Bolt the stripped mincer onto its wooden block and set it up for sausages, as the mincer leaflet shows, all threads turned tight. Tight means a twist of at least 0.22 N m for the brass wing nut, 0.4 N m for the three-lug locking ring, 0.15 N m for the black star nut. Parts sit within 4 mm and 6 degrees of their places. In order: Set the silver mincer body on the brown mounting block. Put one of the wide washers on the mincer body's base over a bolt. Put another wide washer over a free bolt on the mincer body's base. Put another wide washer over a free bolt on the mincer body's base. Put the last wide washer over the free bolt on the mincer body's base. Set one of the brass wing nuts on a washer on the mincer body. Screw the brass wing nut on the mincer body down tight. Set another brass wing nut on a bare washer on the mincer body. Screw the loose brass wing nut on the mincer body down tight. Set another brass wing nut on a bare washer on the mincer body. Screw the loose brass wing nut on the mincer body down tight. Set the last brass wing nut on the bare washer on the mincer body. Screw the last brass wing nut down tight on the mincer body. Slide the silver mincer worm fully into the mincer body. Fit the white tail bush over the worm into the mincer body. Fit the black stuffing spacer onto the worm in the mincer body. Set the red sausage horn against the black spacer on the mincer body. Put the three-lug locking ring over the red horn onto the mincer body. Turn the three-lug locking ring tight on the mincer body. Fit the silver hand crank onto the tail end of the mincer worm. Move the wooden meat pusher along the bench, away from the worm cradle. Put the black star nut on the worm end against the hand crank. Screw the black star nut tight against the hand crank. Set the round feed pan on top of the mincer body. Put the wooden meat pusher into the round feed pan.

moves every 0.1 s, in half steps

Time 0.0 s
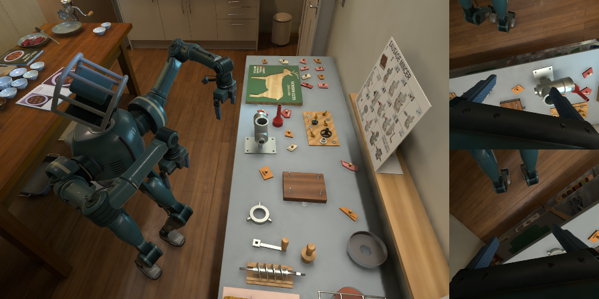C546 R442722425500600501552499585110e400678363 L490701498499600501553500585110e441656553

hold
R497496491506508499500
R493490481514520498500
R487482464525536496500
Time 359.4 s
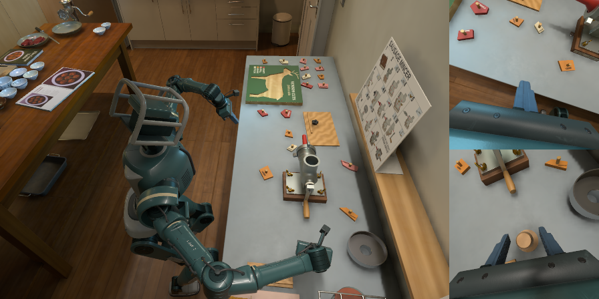C546 R565758367517582555596500471060e483708320 L503738520550587499499500400000e425713571

R500508500
hold
R500500500500500500460
R500500500500500500460
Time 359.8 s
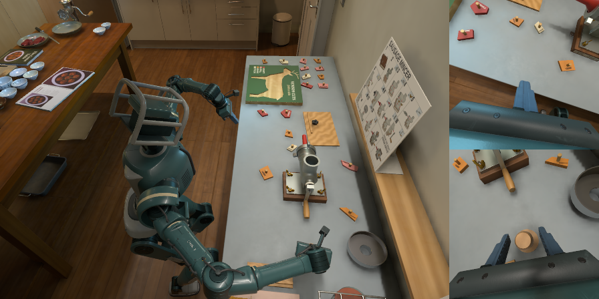C546 R565760367517582555596500471054e483708320 L503738520550587499499500400000e425713571

R500500500500500500460
R500500500500500500466
hold
hold
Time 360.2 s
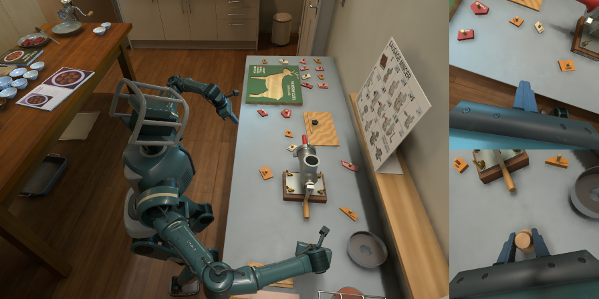C546 R565760367517582555596500471031e483708320 L503738520550587499499500400000e425713571

hold
hold
R498476500
R495448503500496500500
R480418513502486500500
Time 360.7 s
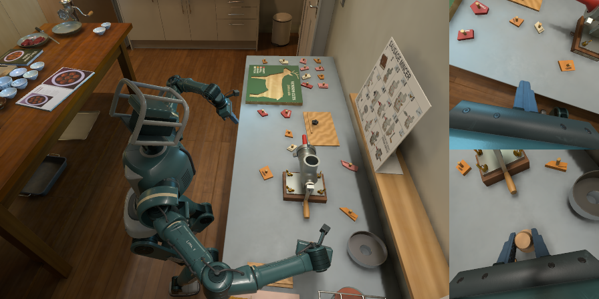C546 R565754367516582555596500472030e483707320 L503738520550587499499500400000e425713571

R462404525505472505500
R442406538507458505500
R424420549508450503500e499472504
R411456557502454488500e474486482
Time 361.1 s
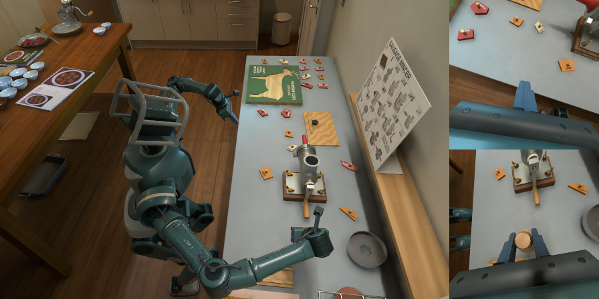C546 R553736374499580560600503499030e482701320 L503738520550587499499500400000e425713571

R406490563496460475500
R403522565495466481500
R405540565497468495500
R415548558497472508500
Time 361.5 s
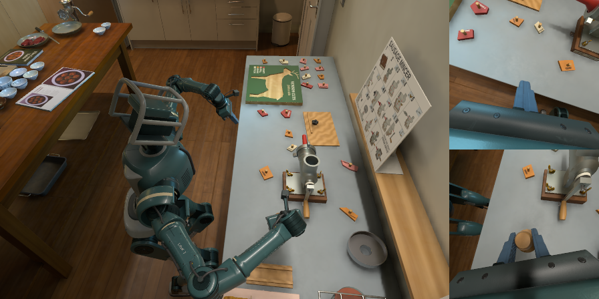C546 R533738387493582556597491525030e475703315 L503738520550587499499500400000e425712571

R424546551498476514500
R442536538498482512500
R460526526499486508500
R480514513
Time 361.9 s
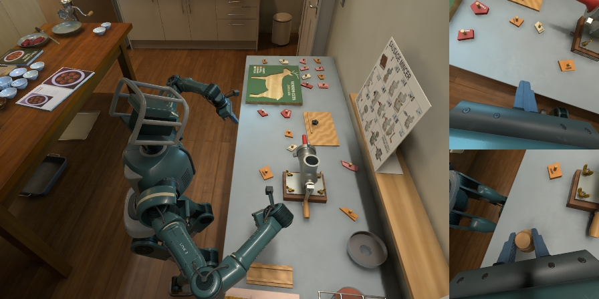C546 R521746396479582553592499538030e477705316 L503738520550587499499500400000e425712571

R493504505500498502500
R500500500500500502500
hold
hold
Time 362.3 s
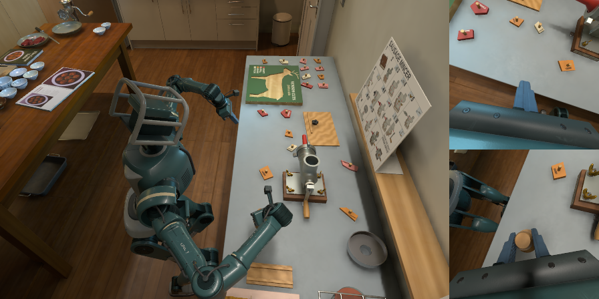C546 R520747397477582553592500539030e477705316 L503738520550587499499500400000e425712571

hold
R500514502
R500528502e500500500
R500536502498500500500
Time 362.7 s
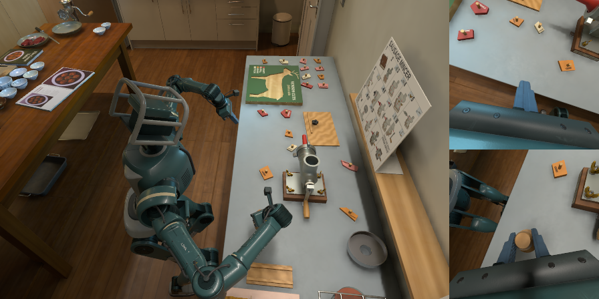C546 R520750397477582553592500539030e478705316 L503738520550587499499500400000e425713571

R500536502
R498536502498500500500
R500530500
R500516500
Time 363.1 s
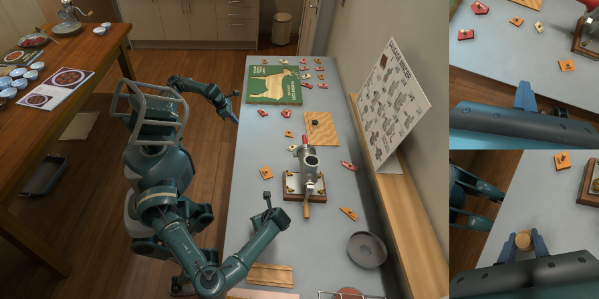C546 R520757397478583552592501539030e478707316 L503738520550587499499500400000e425713571

hold
hold
hold
R500502500
R500508500
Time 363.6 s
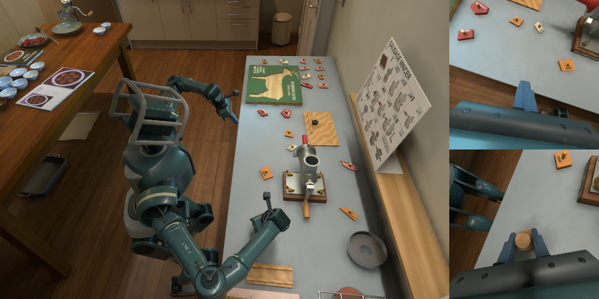C546 R520758397478583552592500539030e478707316 L503738520550587499499500400000e425713571

R500510500
R500510498
R500508500
R500508500
R500500500
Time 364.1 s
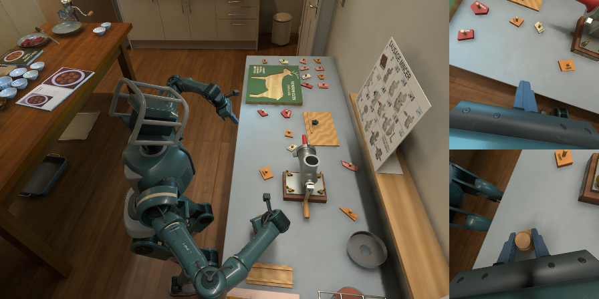C546 R520760397478583552592500539030e478707316 L503738520550587499499500400000e425712571

hold
hold
hold
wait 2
R500500500500500500521
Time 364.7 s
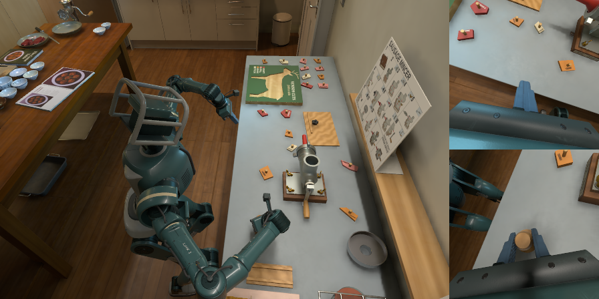C546 R520760397478583552592500539030e478708316 L503738520550587499499500400000e425713571

hold
hold
hold
hold
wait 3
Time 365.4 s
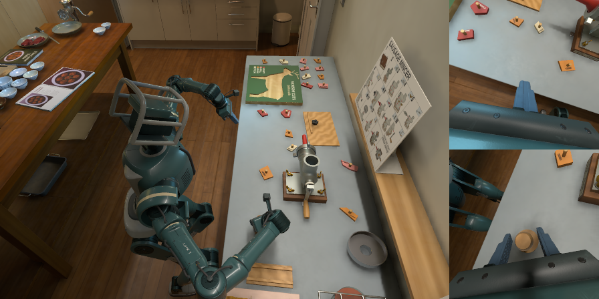C546 R520760397478583552592500539051e478708316 L503738520550587499499500400000e425713571

R500476500
R499448496
R498424475
R495414451
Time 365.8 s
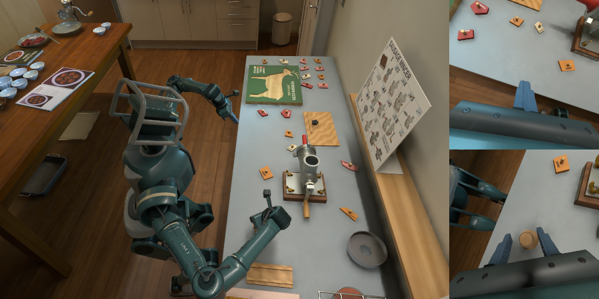C546 R519750395478583552592500539051e476706315 L503738520550587499499500400000e425713571

R492424430
R489438424
R490456434
R493472454
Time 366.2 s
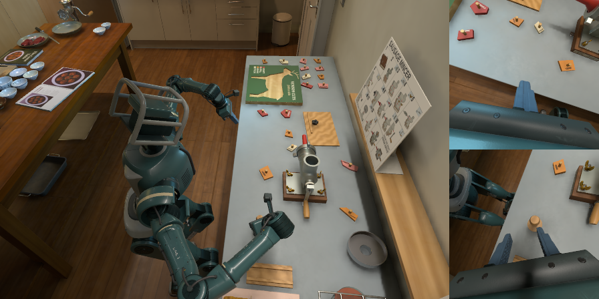C546 R517736380478583552592500539051e468706311 L503738520550587499499500400000e425713571

R497486477
R501496492
hold
R500502500
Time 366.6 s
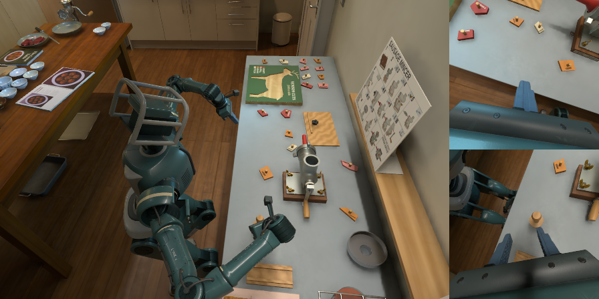C546 R517735377478583552592500539051e467706310 L503738520550587499499500400000e425713571

B500501501
B502505510
B505513526
B508521543
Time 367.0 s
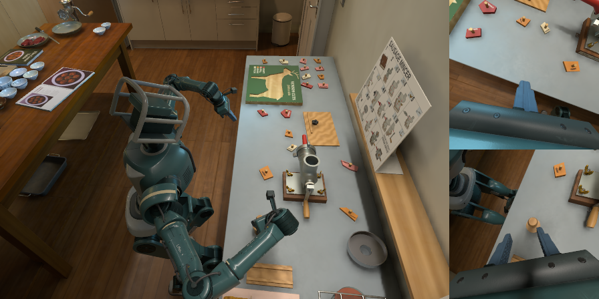C546 R521735386475583551590500544051e472706314 L499738527550587502504500400000e421713574

R499498506498500500500 B510527554
B511529558
R500500500 B510528555
B508522544
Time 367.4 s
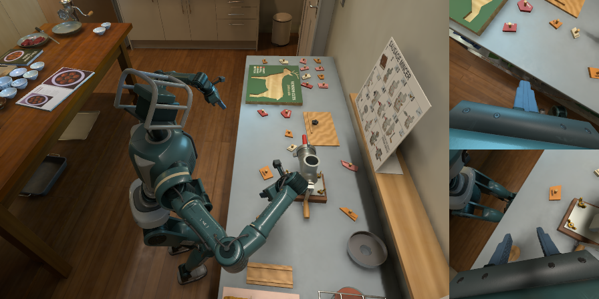C546 R530735417467583545582501558051e493706337 L486738553549587510520500402000e401713585

B505514529
B503506513
B504506514
B509512529
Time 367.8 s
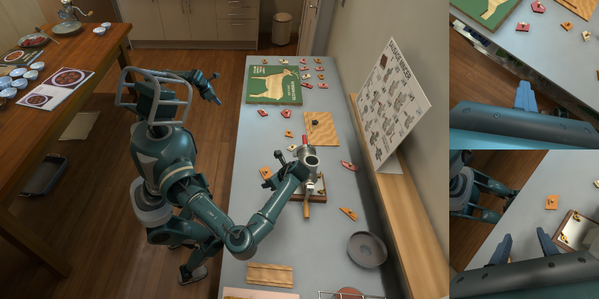C546 R532735427465583544578500562051e500706347 L480738560548587513526500403000e392713589

B514520548
B517526559
B517527561
B516524555
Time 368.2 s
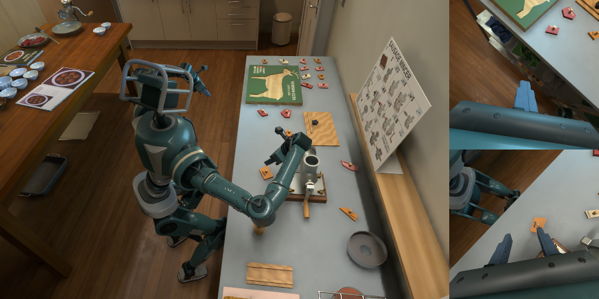C546 R537735459458583537567501575051e518706373 L463738582545587521542500409000e373713595

B512518541
B506510522
B504505512
B508506520
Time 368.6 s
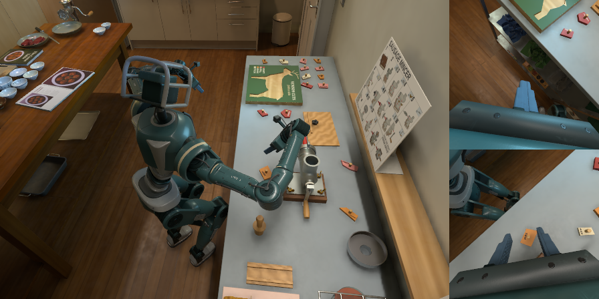C546 R537735472456583534561500579051e526706389 L455738590544587524548500412000e363713597

B516512537
B522519553
B525522560
B524521558
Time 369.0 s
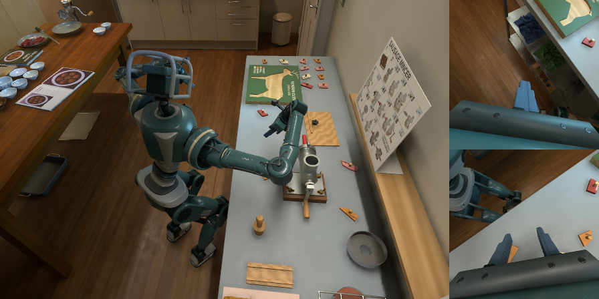C546 R538735503451583527548500588051e539706414 L439738606540587530561500421000e349713598

B519517547
B512511531
B506505515
B506503514
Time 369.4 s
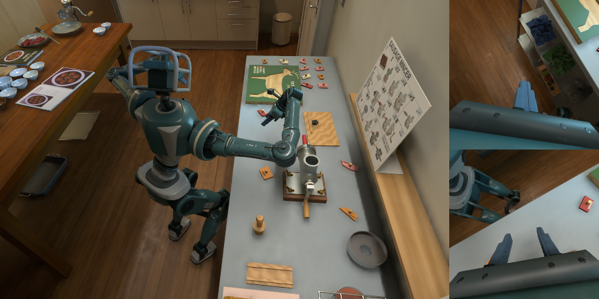C546 R537735519449583522541501591051e546706435 L430738613537587533567500426000e338713598

B513506529
B522511547
B528515558
B529516561
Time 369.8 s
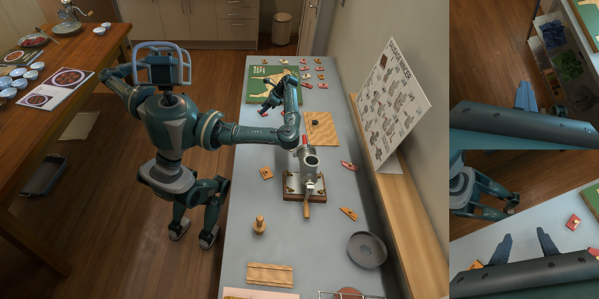C546 R534735545446583515528500596051e553706458 L415738624532587538577500436000e327713596

B525514555
B518510540
B510505522
hold
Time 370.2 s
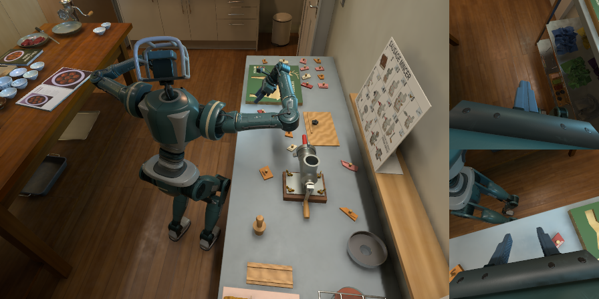C546 R529735564445583509518501598051e558706485 L402738630528587541583500445000e317713592

hold
hold
hold
hold
hold
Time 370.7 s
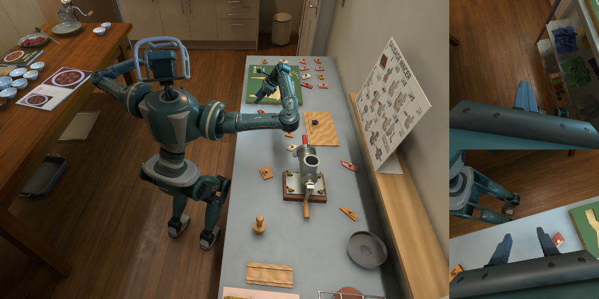C546 R530735563445583510518500598051e558706484 L403738629528587541583500444000e317713592

R523508497499500496505
R551520497498500490500
R581532496496502483500
R604540495495502479500
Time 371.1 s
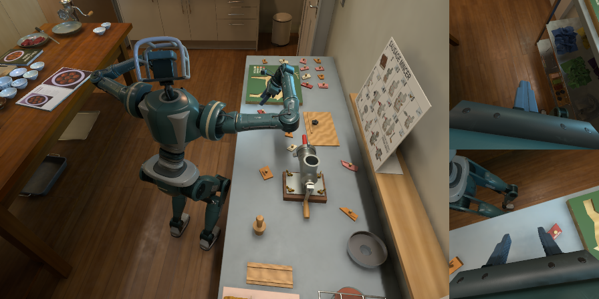C546 R539738563451587509519501598056e558706484 L403738629528587541583500444000e317713592

R616544493495502477500
R620544494495502477500
R620544494496502475500
R620544494496502475500e501494520
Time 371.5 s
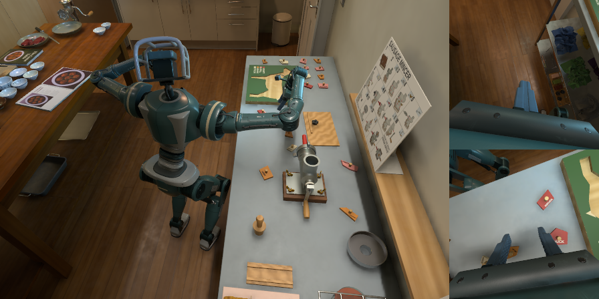C546 R564748561466594506520501598056e559707487 L403738629528587541583500444000e317713592

R620544494496502475500
R622542494496504473500
R624544492494504473500
R622544494494502475500
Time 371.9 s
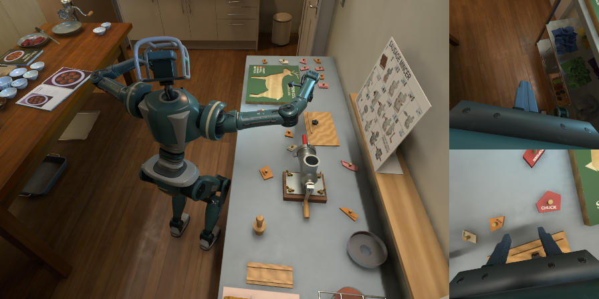C546 R590757560483598503523501597056e559707494 L403738629528587541583500444000e317713592

R612540494495502477500
R600536495497502479500
R578526495497502481500
R553518498498500486500
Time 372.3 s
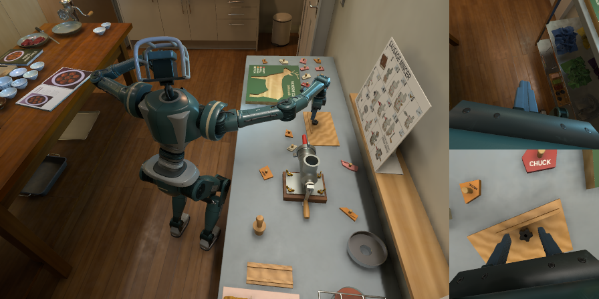C546 R610764558496600500524501597056e559709506 L403738629528587541583500444000e317713592

R530508500
hold
R502500502
hold
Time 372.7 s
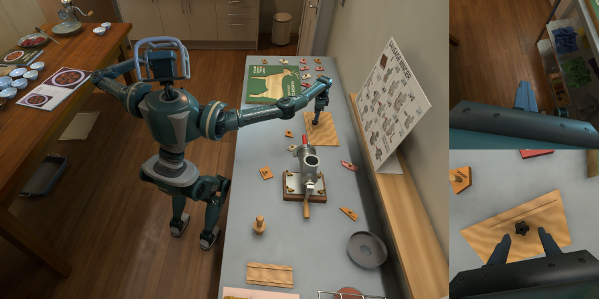C546 R614765559500600500524500597056e558709508 L403738629528587541583500444000e317713592

hold
R500514498500506500500
R501530496500514500500
R503542496500518500500
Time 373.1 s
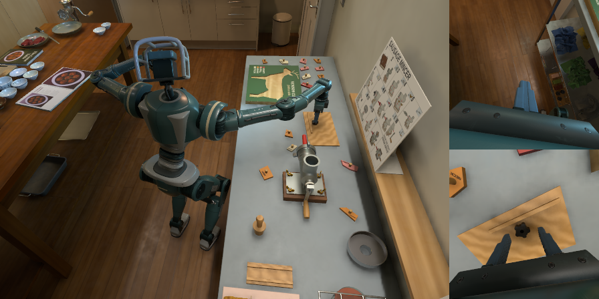C546 R614770558500600500530500595056e558710508 L403738629528587541583500444000e317713592

R503546496500518500500
R503540496500516500500
R501530496500514500500
R501516496
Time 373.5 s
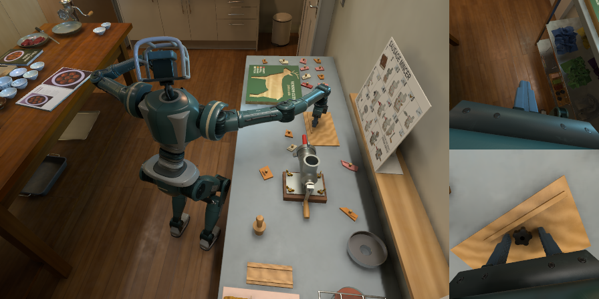C546 R615777557500600500541500591056e558714508 L403738629528587541583500444000e317713592

R500506498
hold
hold
R500500500500500500469
hold
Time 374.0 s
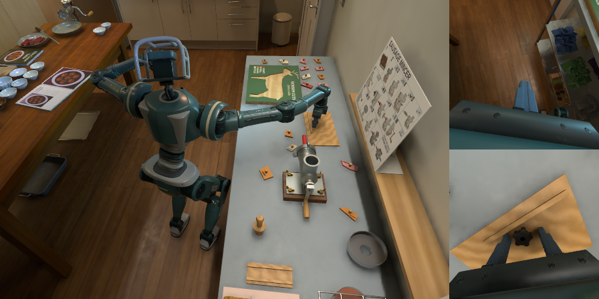C546 R615778557500600500541500591054e559714508 L403738629528587541583500444000e317713592

hold
hold
hold
hold
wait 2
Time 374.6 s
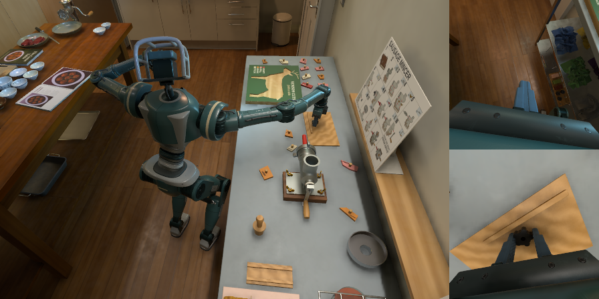C546 R615778557500600500541500591034e559714508 L403738629528587541583500444000e317713592

R500478502
R495454505
R482430513507498505500e500466486
R466416523513498510500
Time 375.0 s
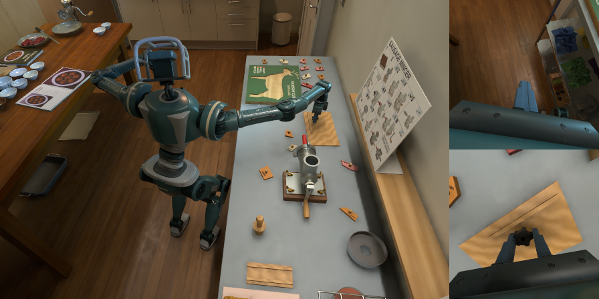C546 R613769559499600502540499592034e559710507 L403738629528587541583500444000e317713592

R448410535518496515500
R435412541522494517500
R431414544525494520500
R430414546525494520500
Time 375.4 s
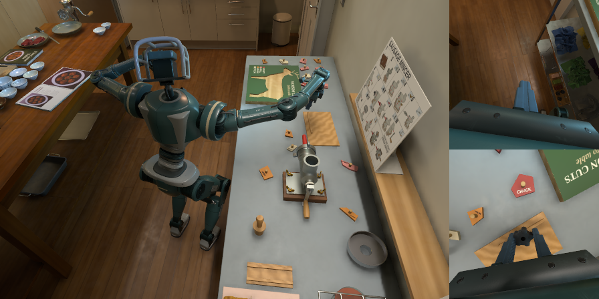C546 R601750567487598517538489592034e559705501 L403738629528587541583500444000e317713592

R432414549525494520500
R432414547525494520500
R430414546525494522500
R430412546525494520500
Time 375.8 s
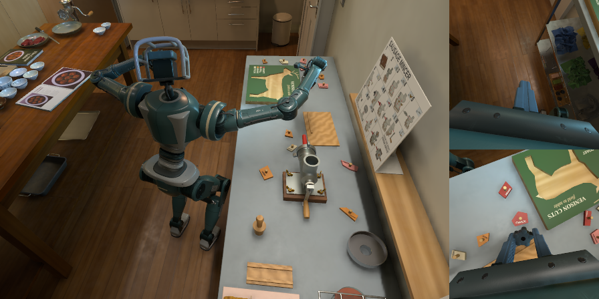C546 R586731576472590534536477590034e558702500 L403738629528587541583500444000e317713592

R432412547525492520500
R433414545525492520500e497482508
R440420540524494518500e497482506
R448432535520496515500
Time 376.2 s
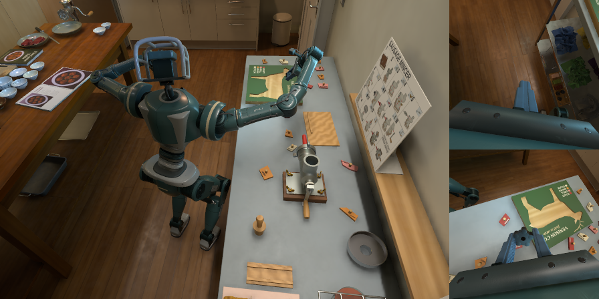C546 R572713586458578547535466587034e558699501 L403738629528587541583500444000e317712592

R460448526514496512500
R471464518511498510500
R486482510
hold
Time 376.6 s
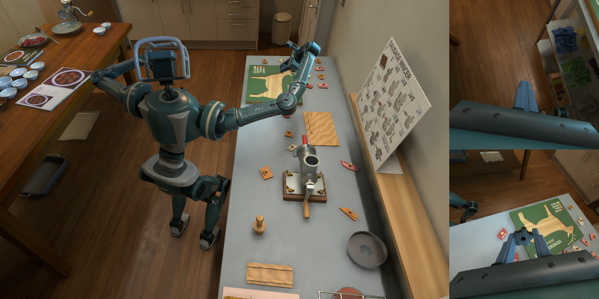C546 R566705590453571552536462585034e557698502 L403738629528587541583500444000e317712592

hold
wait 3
R500502498
hold
hold
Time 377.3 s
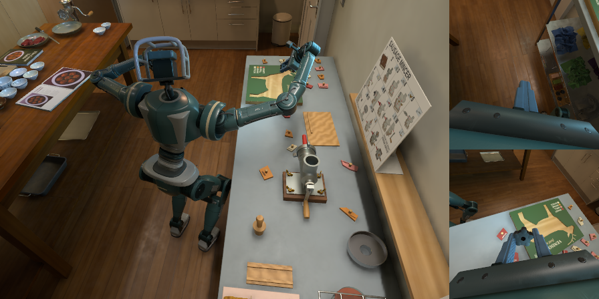C546 R566705590453571552536462585034e557698502 L403738629528587541583500444000e317712592

hold
B498499495
B493497481
B487494463
B481491448
